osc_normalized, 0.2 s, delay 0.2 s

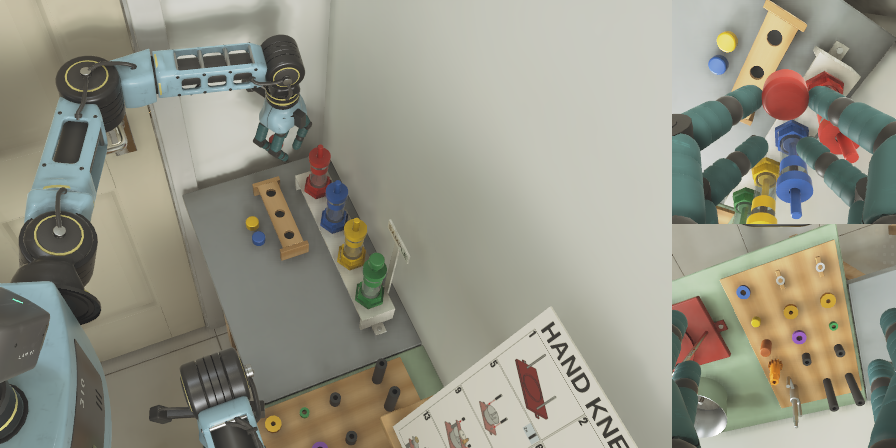R 284 29 282, 0 0 -100, 0 100 0, 112, tips 19 -66 131, 19 66 131, -19 66 131, -19 -66 131. L 385 591 211, 0 0 -100, 69 72 0, 25, tips 18 21 131, 19 -20 131, -19 -18 131, -19 16 130. Base. Camera 359 -248 1308, 9 51 -85, 100 -8 5

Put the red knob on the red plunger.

[0.002, 0.000, 0.000, 0.000, 0.000, 0.000, -1.00, 0.000, 0.000, 0.000, 0.000, 0.000, 0.000, 0.000, 0.000, 0.000, 0.000, 0.000, 0.000, 0.134, -0.006, -0.032, -0.001, 0.002, -0.106, 0.82, 0.000, 0.000, 0.000, 0.000, 0.000, 0.000, 0.000, 0.000, 0.000, 0.000, 0.000, 0.000, 0.000, 0.000, 0.000]
